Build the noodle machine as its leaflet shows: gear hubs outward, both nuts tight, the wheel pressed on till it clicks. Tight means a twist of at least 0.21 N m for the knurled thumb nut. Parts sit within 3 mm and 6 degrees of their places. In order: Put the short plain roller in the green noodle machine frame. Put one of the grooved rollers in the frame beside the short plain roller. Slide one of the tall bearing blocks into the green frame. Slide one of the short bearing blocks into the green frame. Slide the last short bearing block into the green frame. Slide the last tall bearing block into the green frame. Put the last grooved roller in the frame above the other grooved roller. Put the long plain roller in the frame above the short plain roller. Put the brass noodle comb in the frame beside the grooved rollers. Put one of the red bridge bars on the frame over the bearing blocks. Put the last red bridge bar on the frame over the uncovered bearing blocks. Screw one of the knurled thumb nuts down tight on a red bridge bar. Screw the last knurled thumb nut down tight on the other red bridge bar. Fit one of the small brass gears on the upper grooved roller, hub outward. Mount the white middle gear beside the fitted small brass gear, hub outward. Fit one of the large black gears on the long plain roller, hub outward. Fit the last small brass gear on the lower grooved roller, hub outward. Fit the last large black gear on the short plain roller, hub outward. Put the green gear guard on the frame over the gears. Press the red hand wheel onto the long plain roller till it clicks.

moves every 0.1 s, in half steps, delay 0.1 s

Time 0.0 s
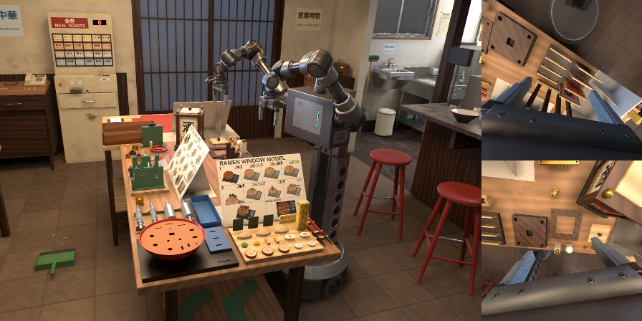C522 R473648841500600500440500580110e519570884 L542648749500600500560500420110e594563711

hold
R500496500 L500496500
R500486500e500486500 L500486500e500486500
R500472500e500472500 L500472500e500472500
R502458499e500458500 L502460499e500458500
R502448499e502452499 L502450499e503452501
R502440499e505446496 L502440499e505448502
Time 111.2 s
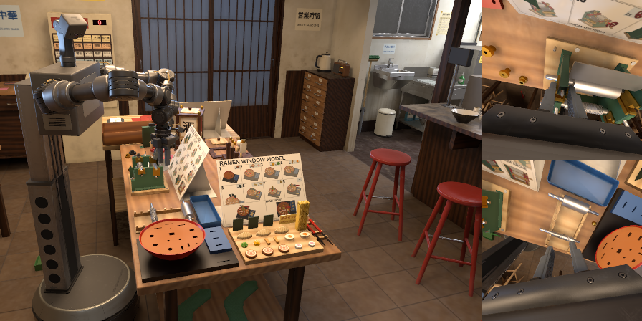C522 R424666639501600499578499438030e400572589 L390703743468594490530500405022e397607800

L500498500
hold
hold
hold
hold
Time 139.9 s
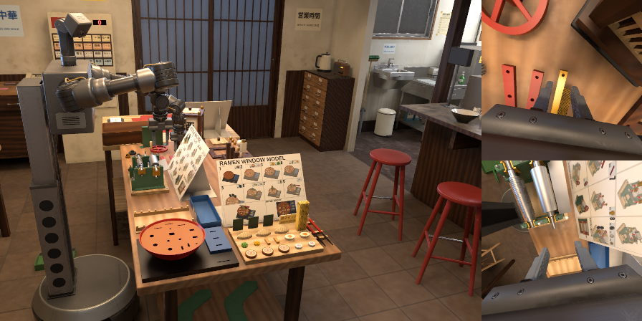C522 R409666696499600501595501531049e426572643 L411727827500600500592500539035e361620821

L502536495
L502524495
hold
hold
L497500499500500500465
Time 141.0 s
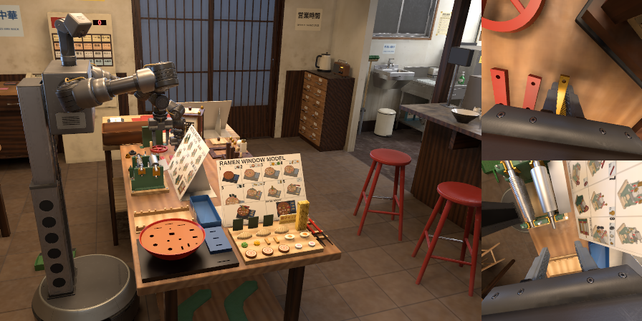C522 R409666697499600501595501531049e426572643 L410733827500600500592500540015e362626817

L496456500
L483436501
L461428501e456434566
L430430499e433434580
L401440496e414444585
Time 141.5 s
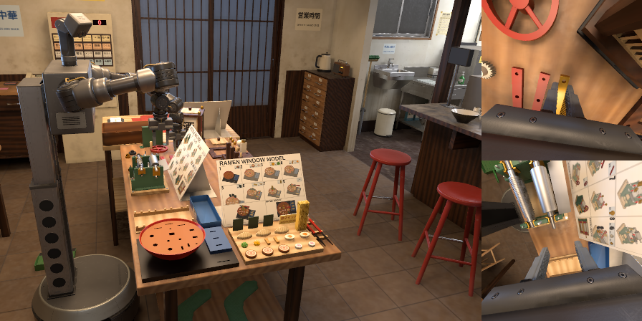C522 R409666697499600501595501531049e426572643 L406722827500600501592500540015e357617825

L372458488e394458585
L358470481
L353484470
L353494459
L357502442
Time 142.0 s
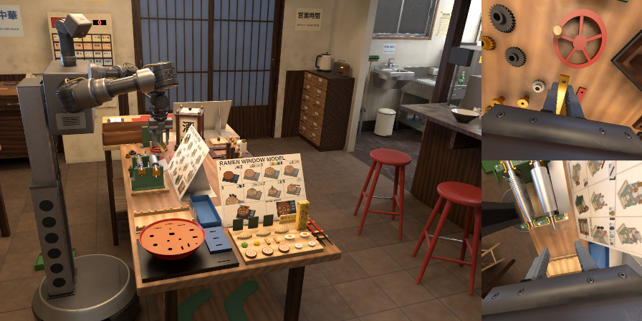C522 R409666697499600501595501531049e426572643 L375713823500600501592499540015e334608844

L363506431e429506523
L376508415
L388510402
L404508384
L419506373
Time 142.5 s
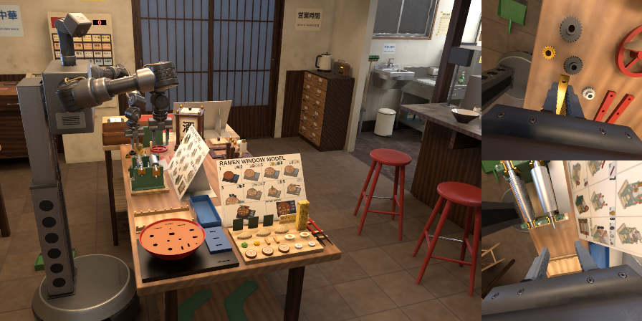C522 R409666697499600501595501531049e426572643 L344715804500600501592500540015e319611849

L439502363e610560441
L454500357
L473494357498502501500
L486490361498504501500
L498486364500504500500
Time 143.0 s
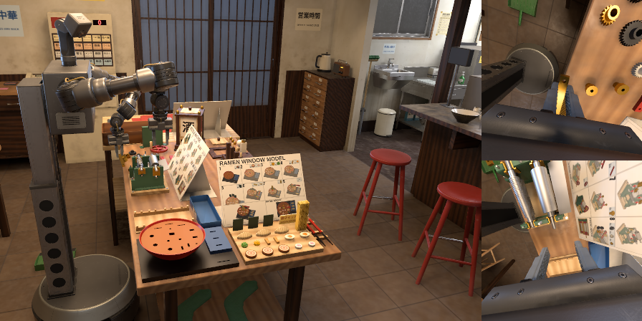C522 R409666697499600501595501531049e426572643 L332716771500600500592500539015e346626831

L506484363500504500500
L518480360500504500500e623484265
L531476360500506500500e592448284
L543474369500506500500e563432333
L555474388498506501500e534436399
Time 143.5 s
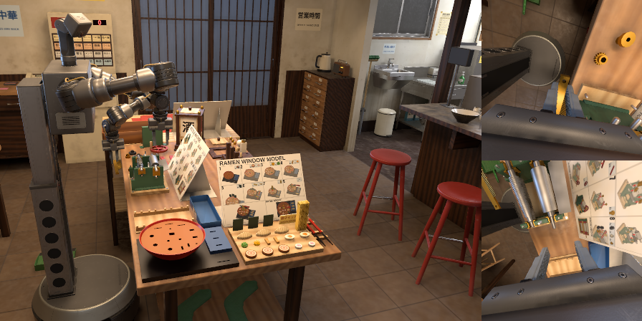C522 R409666696499600501595501531049e426572643 L336712739500600501594499535015e381627778

L568476424498506501500
L577482462
L572490492497504499500
L560496508
L539498510
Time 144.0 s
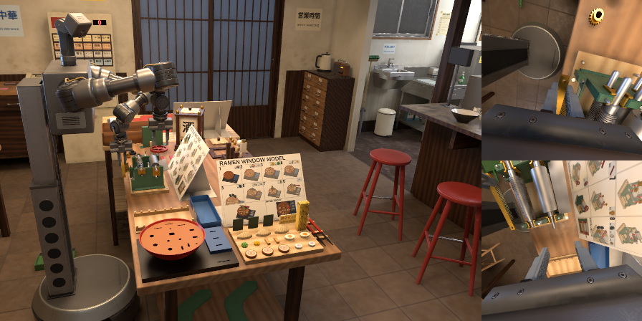C522 R409666697499600501595501531049e426572643 L352708726499600501595501531015e386615768

L519498505
hold
hold
hold
L500498500497500499500
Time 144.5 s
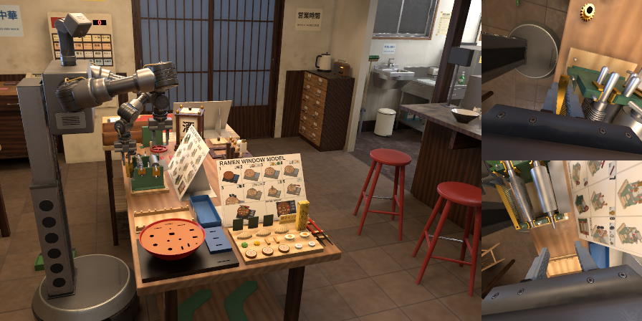C522 R409666696499600501595501531049e426572643 L356708727500600501595500531015e386614773

hold
hold
hold
L502500499
L506502498
L510502498
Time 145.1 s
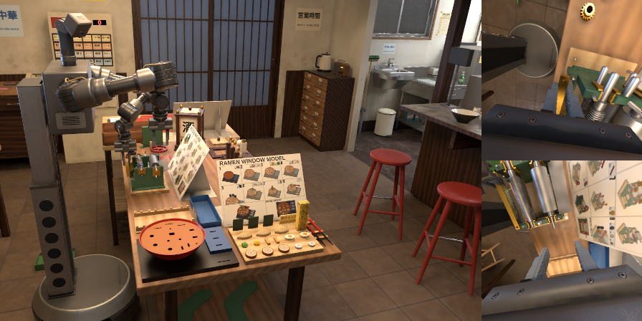C522 R409666696499600501595501531049e426572643 L356708727500600500595500531015e385614774

L511502500
L512500502
L510500504
L512500504
L512502504
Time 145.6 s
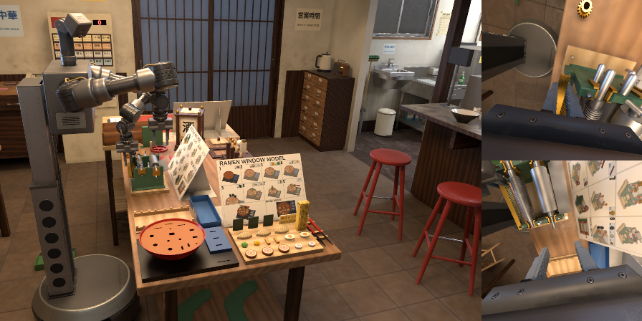C522 R409666697499600501595501531049e426572643 L359708727500600500595500531015e385614775

L510504504
L505506507
L500508506
L499508503
L498510501
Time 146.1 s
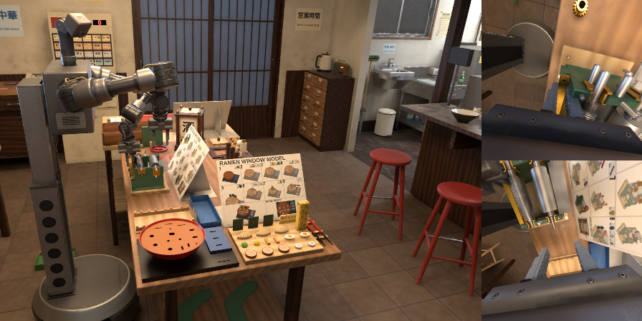C522 R409666696499600501595501531049e426572643 L361710728500600500595500531015e385614777

L500512500
L500512500500500500500
L500510500
L498510501
L500512500
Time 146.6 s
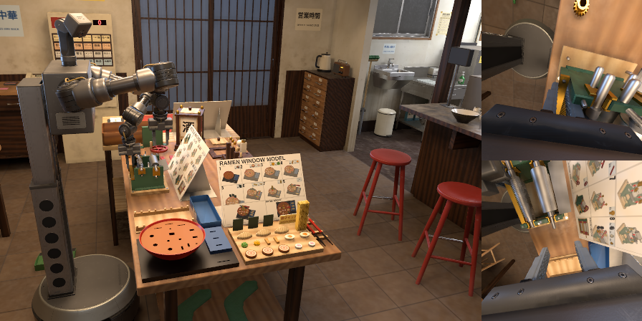C522 R409666697499600501595501531049e426572643 L361713728500600500595500531015e384617778

L500510500
L500498500
hold
hold
hold
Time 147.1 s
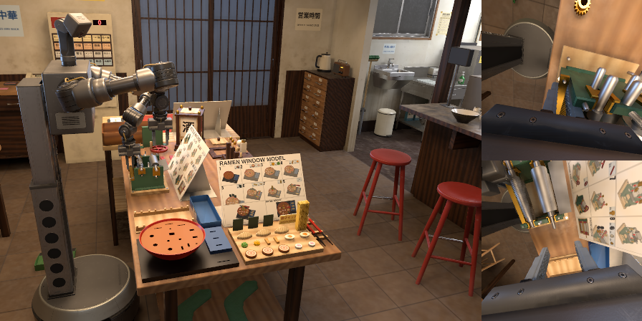C522 R409666696499600501595501531049e426572643 L361714728500600500595500531015e384618778

hold
hold
L500500500500500500510
L500500500500500500507
hold
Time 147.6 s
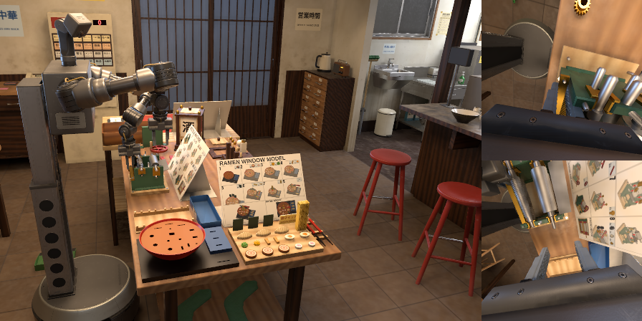C522 R409666696499600501595501531049e426572643 L361714728500600500595500531015e384618778

hold
hold
hold
L500478500
L500456500
L500436500
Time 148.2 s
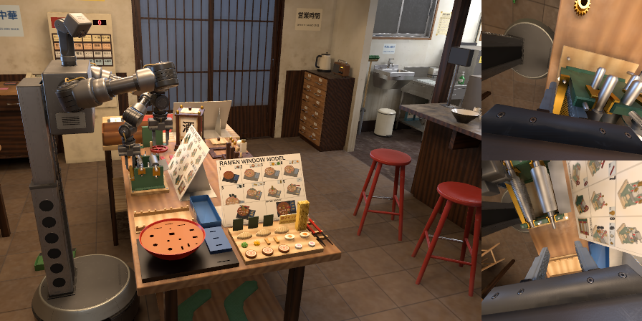C522 R409666697499600501595501531049e426572643 L360713728500600500595500531022e384617778

L498428501
L498426501
L502428504e510412492
L510436518e503404503
L520442537500500500519e492412538
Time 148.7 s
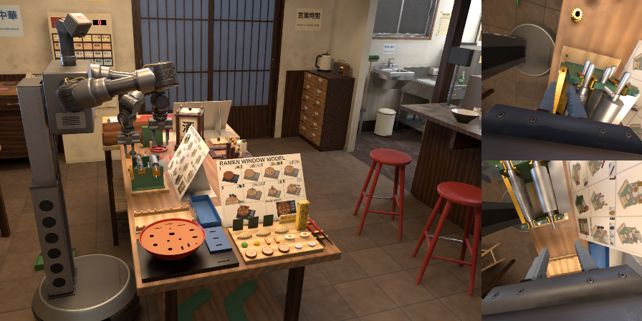C522 R409666697499600501595501531049e426572643 L361694729500600500595500531022e387596777

L536454572
L551468602
L562496624
L566522628
L565548627
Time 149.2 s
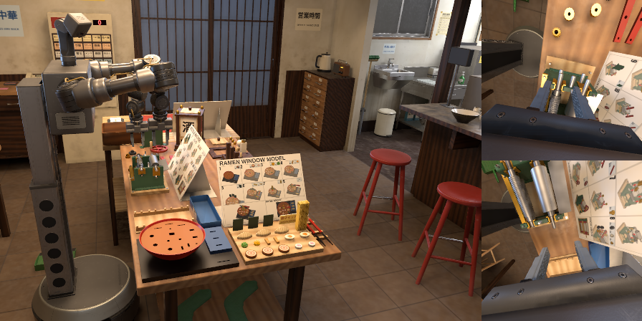C522 R409666696499600501595501531049e426572643 L370686746500600500595500531041e379587798

L565562620e442536589
L563574615502498499500
L562578613
L560580614
L562580613e464562534
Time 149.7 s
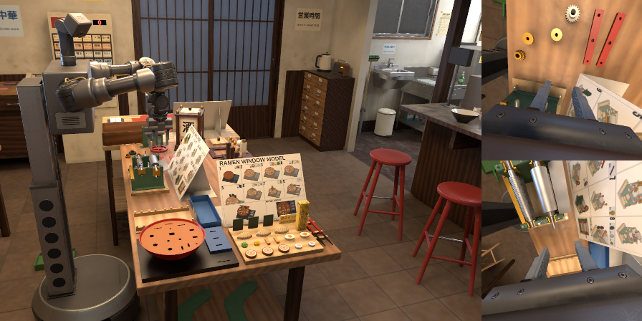C522 R409666696499600501595501531049e426572643 L385701775499600500595501532041e365596821

L561576611e472560522
L559570605
L552558593
L543550573
L529542544
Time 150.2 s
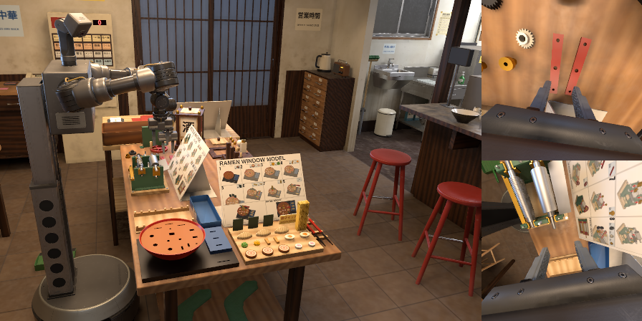C522 R409666697499600501595501531049e426572643 L399719802499600500595501532041e359609825

L516536522
L506522508
hold
hold
hold
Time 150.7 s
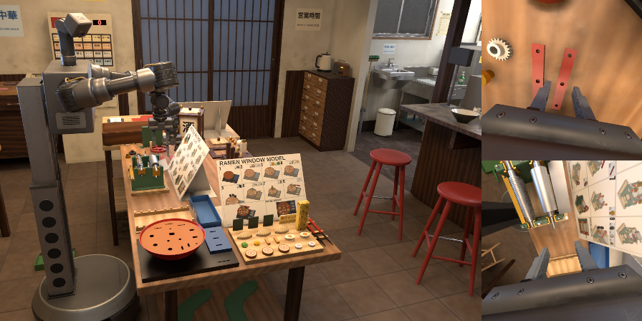C522 R409666697499600501595501531049e426572643 L403726808500600500595500532041e360614823

hold
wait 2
L501514497
L503530497
L500538496
L499534498
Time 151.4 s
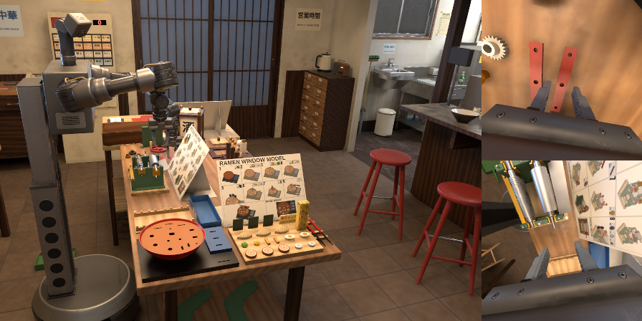C522 R409666697499600501595501531049e426572643 L403729808500600500595500532041e361616822

L500522500
hold
hold
L500500500500502500460
L500500500
hold
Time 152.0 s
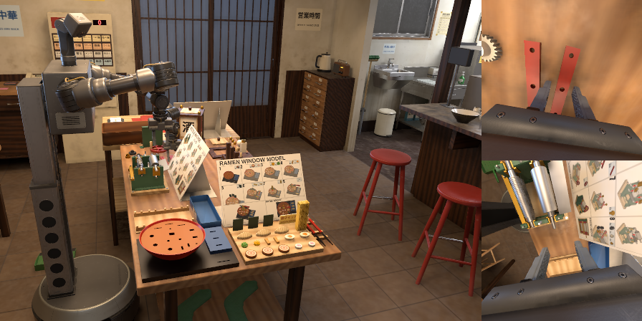C522 R409666697499600501595501531049e426572643 L403733808500600500595500532041e361620820

hold
hold
hold
hold
hold
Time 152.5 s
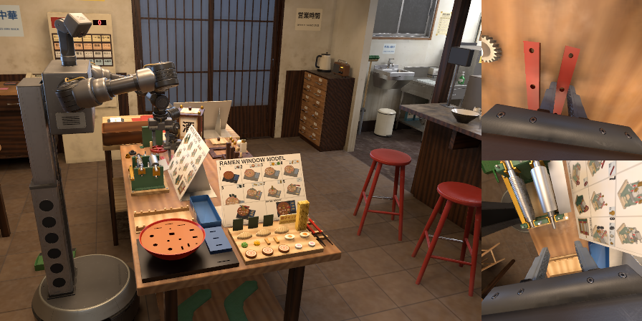C522 R409666697499600501595501531049e426572643 L403733808500600500595500531021e361620820

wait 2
L500482500
L497462499500502500500
L494434496500510500500
L485418491500518500500
L479400476500534500500
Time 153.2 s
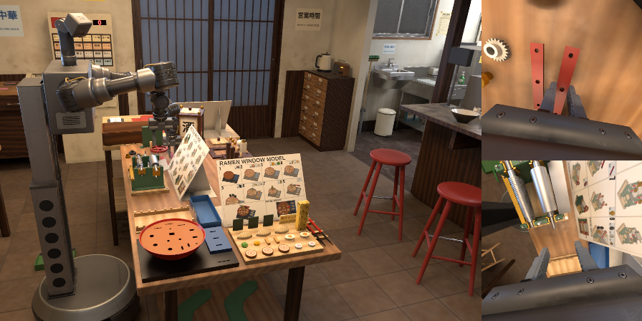C522 R409666697499600501595501531049e426572643 L403725807500600500596500528021e360615823

L473392457501546502500
L479388429499556503500
L490392407499558503500
L502400391500556500500
L513410384500554500500
